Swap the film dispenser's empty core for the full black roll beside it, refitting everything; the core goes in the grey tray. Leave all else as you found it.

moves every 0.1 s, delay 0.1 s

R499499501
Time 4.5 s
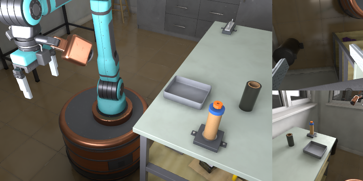C538 R428607397500600500538500593110

R504499501500503500500
R512499501500508500494
R526499502500517500500
R541499502500527500495
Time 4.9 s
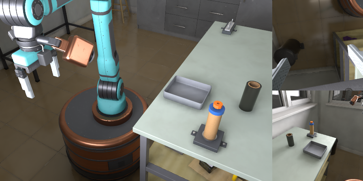C538 R432607397500600500545500589104

R553500502500535500500
R562500502499541500495
R566499502499544500500
R568499502499545499496
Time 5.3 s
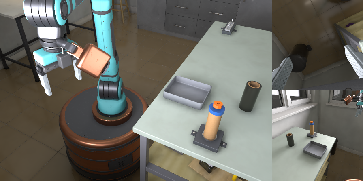C538 R450608397499600500577500563094

R569499502499545499500
R569500502500545499495
R569500502500546500500
R569500502500546500495
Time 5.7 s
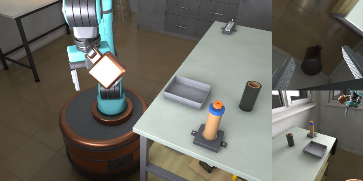C538 R472608397499600501598500518085

R569499502499546500500
R569499502499546499495
R569499502499546499500
R569500502500546499496
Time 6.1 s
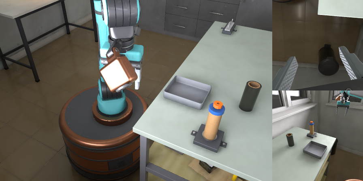C538 R494608397499600500594501467075

R569500502500546499500
R569500502500546499495
R569499502500546500500
R569500502500545500495
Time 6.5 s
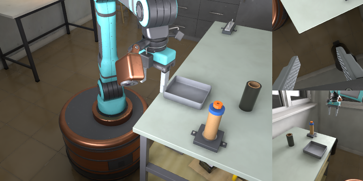C538 R517608397500600500566500425066

R569500502500545500500
R569500502500545499497
R567500502500543499500
R565500502500538499496
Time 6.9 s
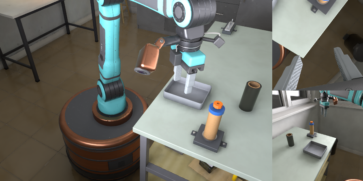C538 R539609398500600500522500403058

R562502502500536499500
R558505502500536499496
R548509502501537499500
R536511502501536500500
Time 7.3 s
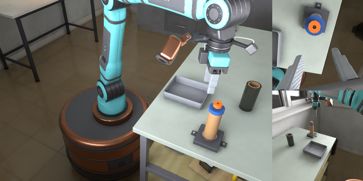C538 R558611398500600500482500402050

R521510501501529500500
R510506501500518500500
R503502501
hold
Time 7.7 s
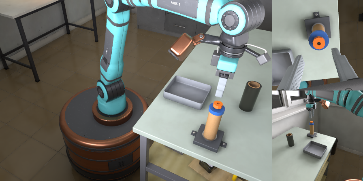C538 R563614398500600500457500410050

hold
hold
R501505499500505499500
R503511497500510499500
R504518495500515500500
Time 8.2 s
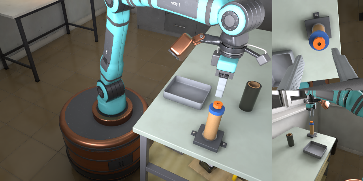C538 R564614397500600500455500411050

R505521494500518500500
R504520496500518500500
R502517498500515500500
R500511500500510500500
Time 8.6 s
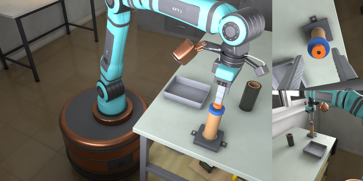C538 R565621395500600500439500421050

hold
hold
R500499501500501500466
R500499501
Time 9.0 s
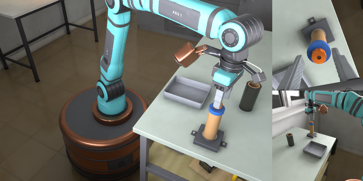C538 R565623395500600500434500425050

hold
hold
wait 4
R499497503
hold
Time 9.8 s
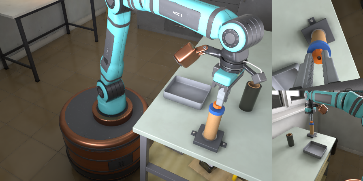C538 R565624395500600500433500425016

hold
hold
hold
R499498501500500500530
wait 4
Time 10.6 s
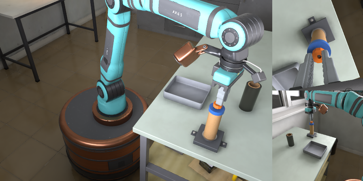C538 R565623395500600500433500425016

hold
hold
hold
R498501502
R496505504
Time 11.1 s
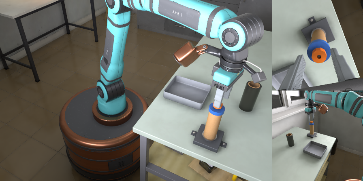C538 R565623395500600500433500425046

R494510505
R495513505
R496512503
R498507502
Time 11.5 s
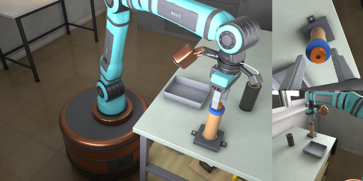C538 R564627396500600500433500425046

hold
hold
R499499501500500500470
hold
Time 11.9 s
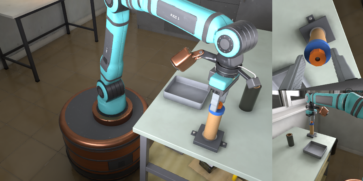C538 R564628396500600500433500425042

hold
hold
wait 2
R500499501499477500500
R500498501499453500500
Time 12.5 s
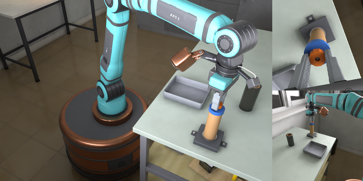C538 R564628396500600500434500425026

R499498501500434500500
R499498501500427500500
R499498501500426499500
R499498501500425499500
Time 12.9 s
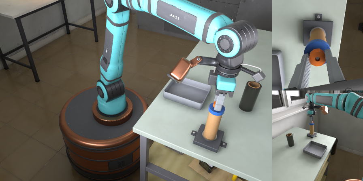C538 R564628396500600500497500400026

R499498501500425499500
R499498501500425499500
R500498502500425499500
R500498502500425500500
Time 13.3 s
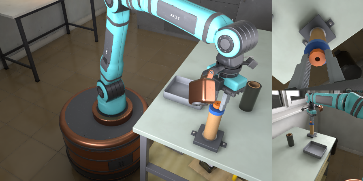C538 R564628396500600500572500430026

R500498502500425500500
R500498502500425500500
R500498502500425500500
R499498502500425500500
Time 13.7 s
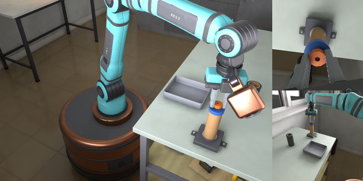C538 R564628396499600500600501507026

R499498502501425500500
R499498502501425500500
R499498502501425500500
R499498502500425500500
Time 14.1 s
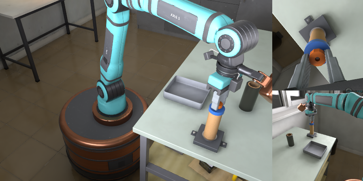C538 R564628396500600500562500579026

R499498502500425500500
R499499502500425500500
R499499502500425500500
R499498502500425500500
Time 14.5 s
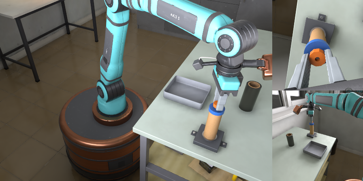C538 R564628396500600500483501599026

R499498502500425500500
R499498502500425501500
R499499502500425501500
R498499502500424500500
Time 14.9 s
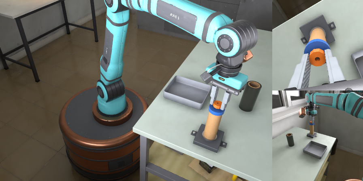C538 R564628396500600500416500554026

R498499502500424500500
R498499502500428500500
R499499502500448500500
hold
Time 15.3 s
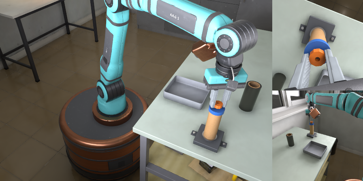C538 R564628396500600500403500475026

R499499502
hold
R499499502500499500500
hold
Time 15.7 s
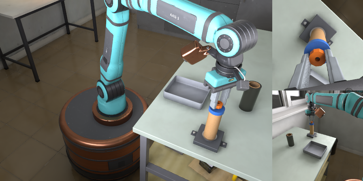C538 R564628396500600500409500459026

hold
hold
R499499502500524500512
R499499502500547500500
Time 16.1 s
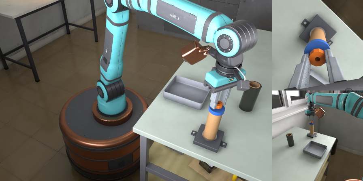C538 R564628397500600500407500463034

R499499501500566500500
R500499501500572500500
R500499501500574500500
R500498501500575500500
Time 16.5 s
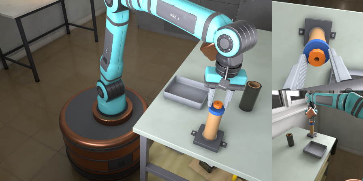C538 R564628397500600500407500536038

R499498501500575500500
R499498501500575500500
R499499501500575500500
R499499502499575500500
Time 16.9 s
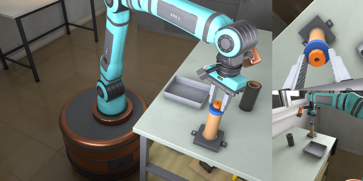C538 R564628396499600501465499594038

R499499502499575500500
R499498502499575500500
R500498501499575499500
R500498501499576500500
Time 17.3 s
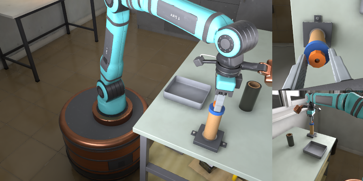C538 R564628397499600501546500589038

R500499501499576500500
R499499501499575500500
R499499501499575500500
R499498502500575500500
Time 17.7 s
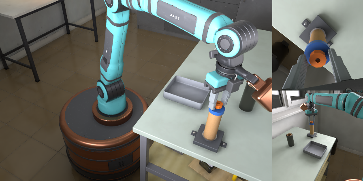C538 R564628396500600500597500525038

R500498502500575500500
R500499501500575500500
R500499501500575501500
R500499501500575501500
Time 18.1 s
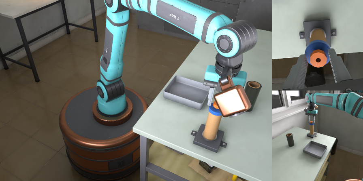C538 R564628396501600500584500445038

R500499501500575501500
R499498501500575500500
R499498501500575500500
R499498501500575500500
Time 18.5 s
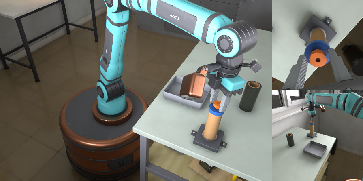C538 R564628396501600500515500401038

R500499501500575500500
R500499501501571500500
R500499501501552500500
hold
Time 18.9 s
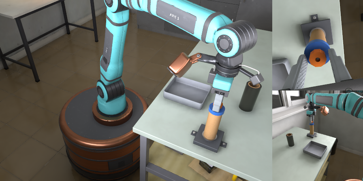C538 R564628396500600500442500419038

R499499501500512500500
R499498502500503500479
R499498502
R500498502500500500500
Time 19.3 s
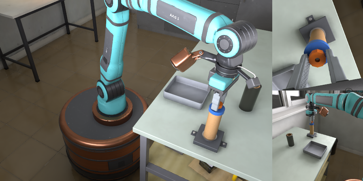C538 R564628396500600500434500425026

hold
R499498502500496500500
R499498502500477500500
R499498502500454500500
R499498502500437500500
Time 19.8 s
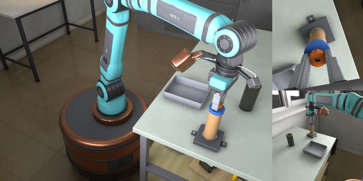C538 R564628396500600500443500418026

R499498502500428500500
R499498502500426500500
R500498502500425500500
R500498502500424500500
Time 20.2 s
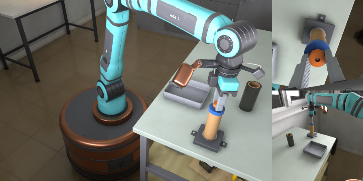C538 R564628396500600500517500401026

R500497502500424500500
R499497502500424500500
R499497502500424500500
R499497502500424500500
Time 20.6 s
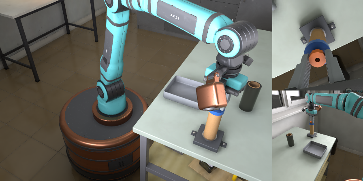C538 R564628396500600500584500446026

R499497502500424500500
R499497503500424500500
R499497503500424500500
R499497503500424500500
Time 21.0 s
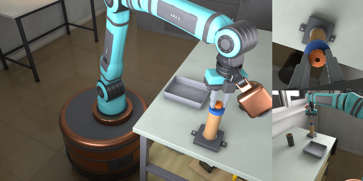C538 R564628396500600500596500527026

R499497503500425500500
R499497502500425500500
R499497502500424500500
R499496502500424500500
